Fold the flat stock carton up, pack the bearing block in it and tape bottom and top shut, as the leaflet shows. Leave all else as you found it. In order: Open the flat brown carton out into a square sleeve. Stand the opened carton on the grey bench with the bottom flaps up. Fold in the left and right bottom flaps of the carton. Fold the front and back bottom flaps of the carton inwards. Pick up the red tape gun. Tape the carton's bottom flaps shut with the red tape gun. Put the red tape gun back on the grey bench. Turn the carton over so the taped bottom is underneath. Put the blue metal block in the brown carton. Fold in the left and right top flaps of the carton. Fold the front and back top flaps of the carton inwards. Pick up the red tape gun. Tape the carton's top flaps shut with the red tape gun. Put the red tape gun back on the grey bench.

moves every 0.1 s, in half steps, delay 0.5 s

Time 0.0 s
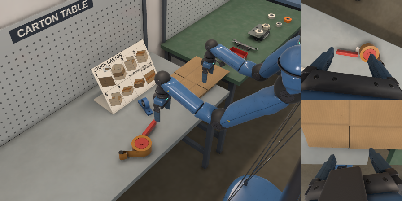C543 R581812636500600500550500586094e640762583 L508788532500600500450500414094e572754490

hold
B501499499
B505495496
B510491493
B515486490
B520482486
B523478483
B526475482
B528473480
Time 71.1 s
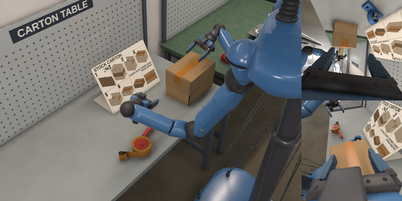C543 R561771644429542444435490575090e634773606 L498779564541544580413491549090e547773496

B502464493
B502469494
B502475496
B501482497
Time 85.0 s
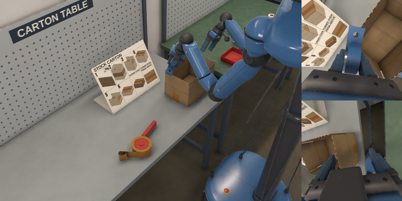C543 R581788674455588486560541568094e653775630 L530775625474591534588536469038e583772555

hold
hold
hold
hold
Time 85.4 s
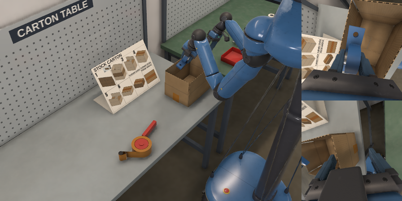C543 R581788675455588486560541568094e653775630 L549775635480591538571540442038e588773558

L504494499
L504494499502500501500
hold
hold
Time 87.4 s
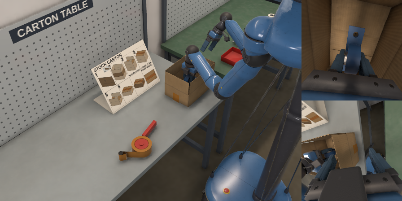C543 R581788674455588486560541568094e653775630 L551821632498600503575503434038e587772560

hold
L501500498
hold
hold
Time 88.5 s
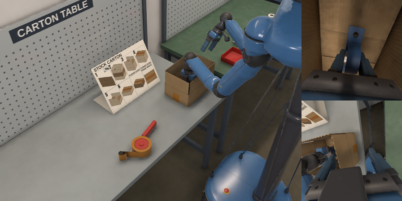C543 R581788674455588486560541568094e654775630 L551831632500600500575500434038e587771560

hold
L501498498500500500524
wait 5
L500492500
L500456500
L500416500
L500400500501500503500
L500398500505500504500
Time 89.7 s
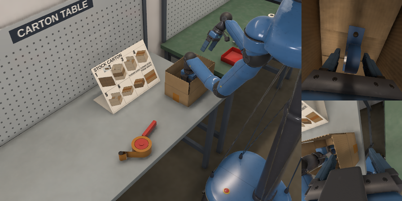C543 R581788674455588486560541568094e653775630 L551831632500600500575500434062e587771560

L499394504518500508500
L495394507529500514500
L494398506535500516500
R499498497 L488406504533502514503
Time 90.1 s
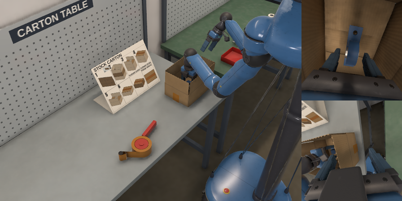C543 R581788674455588486560541568094e653775630 L551816632499600501575501434062e587771561

R496498494 L470430489528504505500
R491500490 L447458475521506495508
R488502485499500497500 L428482464516508484500
R487500483 L418494457516510478505
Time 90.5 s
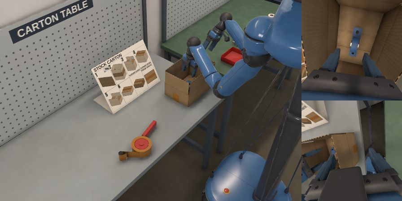C543 R581788674455588486560541568094e654775630 L550796633491598517574517435062e588773558

R486500485 L415498451515508476500
R487500483498498499500 L417500452516506474504
R489498483 L418498455517502474500
R489498483 L420502455519500471507
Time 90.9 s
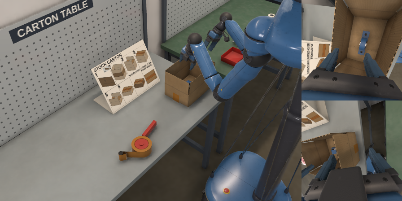C543 R580788673455588486560541568094e653775630 L542782630492593536572530438070e583773554

R486500480501500498500 L433520462518504460500
R484500478 L449538470519508452508
R484500480499498497500 L472550482523508453500
R485500482 L492558493524508455500
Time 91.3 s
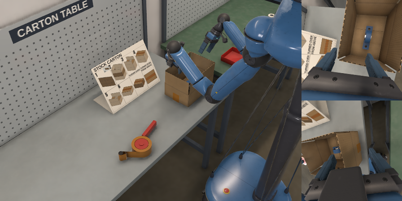C543 R577788669457589484560541568094e652774629 L523782620512588547574524437079e570770549

R488498485 L503554499521506463500
R494498492 L504530499511502481500
L504510499504500495500
L502500501500500500500
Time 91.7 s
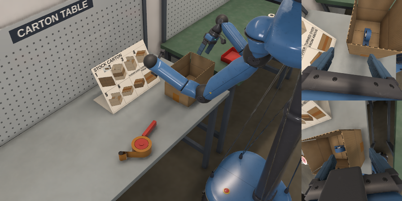C543 R573788665458589485560541569094e650774627 L510788612540571558577509436094e556764545

hold
hold
hold
hold
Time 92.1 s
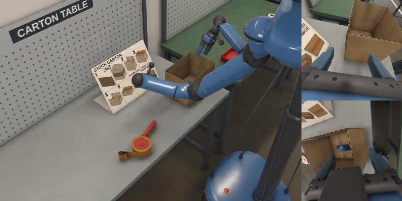C543 R571788662458589484560540569094e649774627 L510797612556553564575500434094e551760544

L500500500
L500500500
L500500500
hold
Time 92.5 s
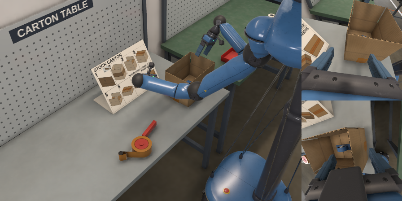C543 R571788662458589484560541569094e649774627 L510797612556553564575500434094e551760545

hold
R481502476501500498500 L518500521
R463506455503500497500 L537500540
R461508455506500496500 L540502544
R469508462506500494500 L534502537
R470510464508500494500 L532506535
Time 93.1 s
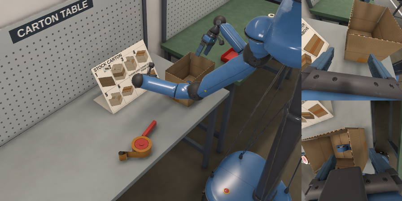C543 R571788662458589484560541569094e649774627 L510797612556553564575500434094e551760545

R470514464508500494500 L531510534
R470520464506500494500 L527514531
R472526465506500494500 L524518528
R473532469508500494500 L522520522
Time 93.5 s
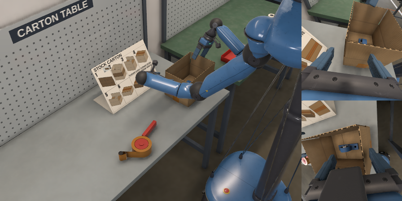C543 R563790653462591487562536570094e646774624 L517797620556553564575500434094e556763547

R476536472509500493500 L519522519
R481540476510500491500 L516526516
R484544480510500489500 L512528513
R488544485512500489500 L509526510
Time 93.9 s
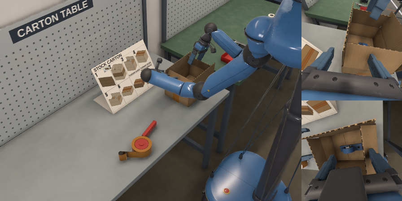C543 R557794646467594493564527572094e642773620 L523800627556553563575500434094e559764550

R491544489515500488500 L508522507
R494542492515500488500 L507520505
R496538494512500489500 L502516505502500501479
R499524497506500494500 L495498507506500496500
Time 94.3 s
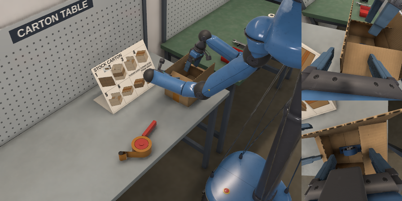C543 R553801641473596501565518574094e639773616 L525804629556553563575500434094e560764551

R498512499 L489478509511498491460
R500506500498500499500 L486470510515498488460
L486466510515500488460
L486466510513500488460
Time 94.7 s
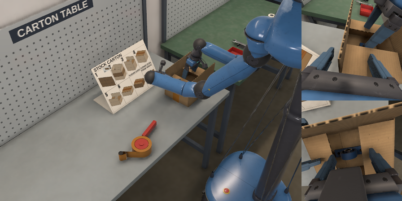C543 R551810639482598512566503575094e637772614 L527808631556553563575500434094e560764552

L486470510512500489460
L492482506508500494461
hold
L498500499
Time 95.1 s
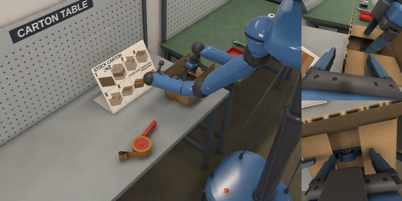C543 R551812639484598514566500575094e636772613 L525804633559543568575500434071e556761553

hold
hold
hold
hold
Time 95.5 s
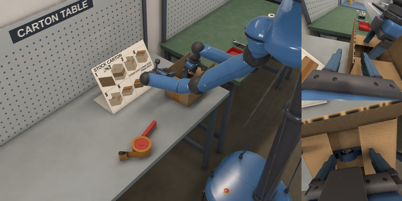C543 R551812639484598514566500575094e636772613 L523798634562535571575501434051e553758554

L500500500501500498485
hold
L500500500500500500500
hold
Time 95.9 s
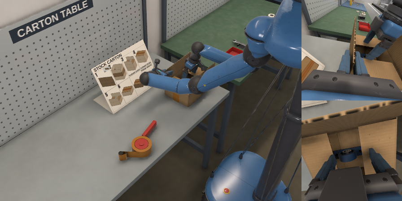C543 R551812639484598514566500575094e636772613 L522798634562535571575501434015e553758554

L503500499503500503500
L510502491516500520500
L518504485533500539500
L522508480541500546500
L522512480541500548500
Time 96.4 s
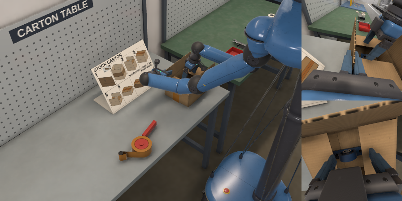C543 R551812639485598514566500575094e636772613 L522798634562534571575501434007e553758554

L521516482542502549500
R501496498 L520516484539502545500
R504462489501500503500 L512512489524500528500
R509426475502500505496 L506506496509502510500
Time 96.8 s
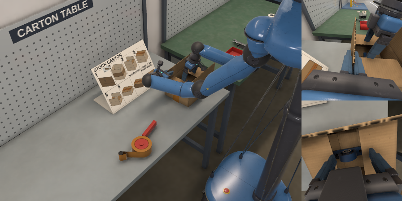C543 R551812639485598514566500575094e636772613 L525799632555533577573526437007e563767547

R517410468507500509500 L503502499503502503500
R524410468512502513487 L503504499504502506500
R533418465516502516500 L503504497506502506500
R542428459517500519493 L505504498507500509500
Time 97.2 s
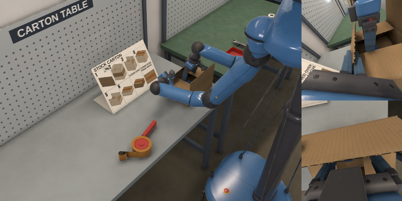C543 R551810639484598514566500575094e636772613 L529802629545526586557565450007e572773541

R549450449518500521500 L505506498507502509500
R555470439517500519496 L503506497507502509500
R559488434514500515500 L503506497507502509500
R553504440512500515500 L503504499508502507500
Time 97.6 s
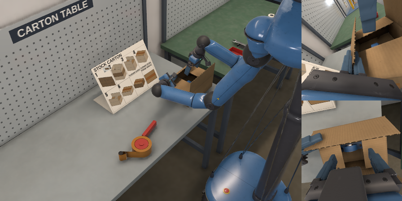C543 R555791632476595521566500575081e640774609 L529802628544525586555569452007e573774541

R531534460509500510500 L503506499508502507500
R508558484506500506500 L505506498509502510500
R489564509 L505506498509502510500
R475556523500500500503 L505506498509502510500
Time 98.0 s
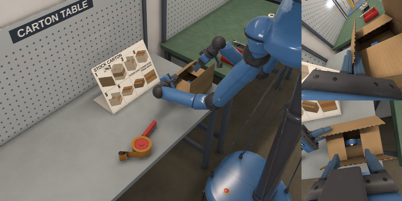C543 R567781619463587532566500575072e654779603 L530803628542523588550574456007e574774540

R464536532 L505506498509502510500
R458520536 L503506497509502510500
R457516538 L503506497509502510500
R455518537500500500496 L505508498509502510500
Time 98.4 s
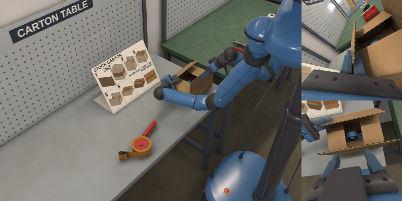C543 R571792613457582538566500575072e666781602 L530804627541521589545580461007e575775539

R455512539 L505508498509502510500
R455510539 L505508498509502510500
R462522536 L505508498511502512500
R471532528 L506510496514502515500
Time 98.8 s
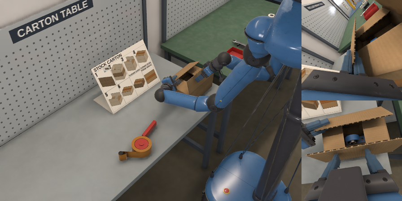C543 R564797619457582538566500575074e662780603 L531804627540518590540585465007e576775538

R481542519 L506510496514502515500
R490542511 L505508498511502512500
R496528505 L503506497506502508500
L503504497503502503500
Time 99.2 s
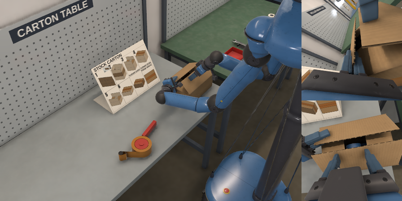C543 R555801627457582537565500576070e655779605 L531806627538515591533590471007e577776538

hold
L503502499
L503502499500502500514
L502498501494502494509
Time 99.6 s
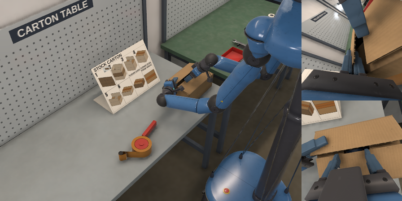C543 R552809630457582537566500575070e655779605 L531807626537511592524595479007e577776537

L500494500488502485524
L499492502485502482500
R500500500 L499490504482502479528
R500492500 L494488506478502473500
R503484499 L491486507471500467520
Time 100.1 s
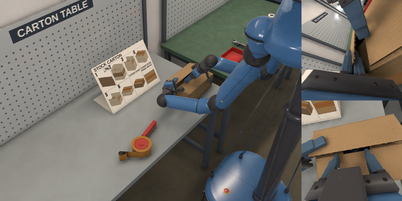C543 R552809630457582538566500575070e655779605 L531807626537512592525594478007e577776538

R505478498 L487482508468500464500
R509476493 L484484503469500466500
R521476482 L471488481479500476500
R533476471 L456492457489500488500
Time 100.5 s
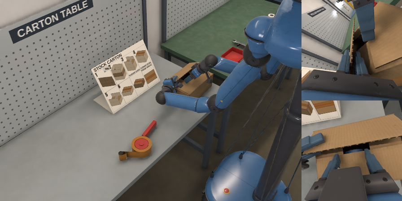C543 R552809630457582538566500575070e655779605 L531805627540517590538586467023e576775539

R543476468 L452494443494500494500
R546472476 L456492443493500495512
R549458506 L477486456484498492500
R551446537498502499503 L500478470475496487526
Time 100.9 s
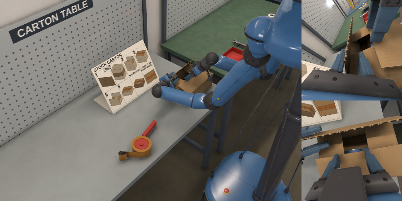C543 R553803629457582538566500575070e655779605 L528802628545526585557565450036e570772541

R549450553493510502503 L518472479467496484500
R542460555487522506495 L524464479462496481529
R533478552476540509500 L528460474455494476500
R522496546466556512491 L527458471454492475517
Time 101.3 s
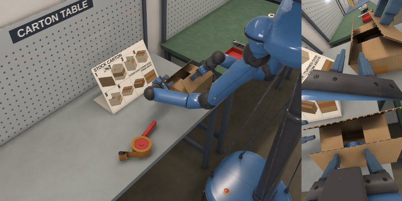C543 R563796625457582538566500575070e662780604 L518800615547531583562555445037e565770538

R517504544461562514500 L526460479464484481500
R517506544461564514496 L528466493477480486500
R518506545464566513500 L535476514486490491500
R518506545464568511496 L541486533492502493500
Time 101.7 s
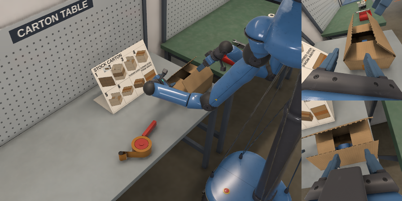C543 R572788635459584536574508567073e663781606 L522793610549544575570533436081e568772538

R517506544464568511500 L542492542494508494500
R516506546464568511496 L535496540495508496500
R517506544464568511500 L521498524
R514506539470564508500 L509498510500502500500
